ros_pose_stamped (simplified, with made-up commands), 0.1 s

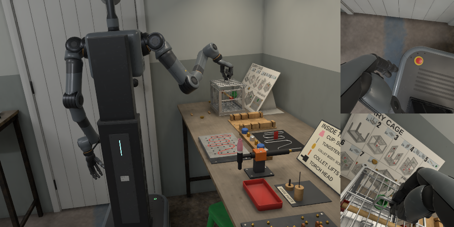R 313 -653 1045, 3 1 -100, -1 -100 -1, 0, tips 16 40 123, 24 50 124, 6 48 124, -14 43 56. L 71 200 540, -40 -64 -65, -47 -47 75, 96, tips 17 13 122, 29 -106 123, 6 -107 125, -18 -107 121. Base. Camera -1501 -318 1440, 95 3 -32, 1 -100 -7
right_pose: {position: {x: 0.3127, y: -0.6527, z: 1.0447}, orientation: {x: -1.000, y: 0.004, z: -0.014, w: 0.003}}
right_gripper: {position: 0.0000}
right_thumb: {thumb_x: 0.0163, thumb_y: 0.0404, thumb_z: 0.1233}
right_index: {index_x: 0.0238, index_y: 0.0502, index_z: 0.1243}
right_middle: {middle_x: 0.0056, middle_y: 0.0483, middle_z: 0.1242}
right_ring: {ring_x: -0.0136, ring_y: 0.0432, ring_z: 0.0564}
left_pose: {position: {x: 0.0706, y: 0.1998, z: 0.5403}, orientation: {x: 0.854, y: -0.312, z: -0.084, w: 0.408}}
left_gripper: {position: 0.0960}
left_thumb: {thumb_x: 0.0169, thumb_y: 0.0127, thumb_z: 0.1219}
left_index: {index_x: 0.0291, index_y: -0.1061, index_z: 0.1235}
left_middle: {middle_x: 0.0056, middle_y: -0.1070, middle_z: 0.1246}
left_ring: {ring_x: -0.0180, ring_y: -0.1070, ring_z: 0.1210}
base: {forward: 0.0000, left: 0.0000, turn_left: 0.000}

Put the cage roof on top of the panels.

right_pose: {position: {x: 0.3128, y: -0.6529, z: 1.0417}, orientation: {x: -1.000, y: 0.005, z: -0.014, w: 0.003}}
right_gripper: {position: 0.0005}
right_thumb: {thumb_x: 0.0177, thumb_y: 0.0510, thumb_z: 0.1198}
right_index: {index_x: 0.0229, index_y: 0.0440, index_z: 0.1220}
right_middle: {middle_x: 0.0056, middle_y: 0.0432, middle_z: 0.1214}
right_ring: {ring_x: -0.0135, ring_y: 0.0428, ring_z: 0.0564}
left_pose: {position: {x: 0.0704, y: 0.2000, z: 0.5402}, orientation: {x: 0.853, y: -0.313, z: -0.083, w: 0.409}}
left_middle: {middle_x: 0.0056, middle_y: -0.1069, middle_z: 0.1246}
